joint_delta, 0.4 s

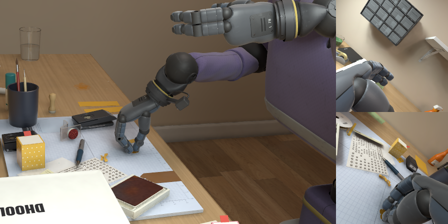R joints 10 21 -26 102 -3 -70 43, 462 -227 774, -1 0 -100, 98 -20 -1, 0, tips 16 32 106, 26 46 107, 7 46 107. L joints 22 14 -37 137 -6 -69 115, 459 41 1121, 50 -85 -18, -84 -52 13, 83, tips 17 11 104, 26 -92 107, 7 -92 107. Torso joints 384. Camera 828 827 1282, -36 -86 -35, -93 35 10

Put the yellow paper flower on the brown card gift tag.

R501500501513500486498500t501507498i500497498m500499499 L500500500501500500500500
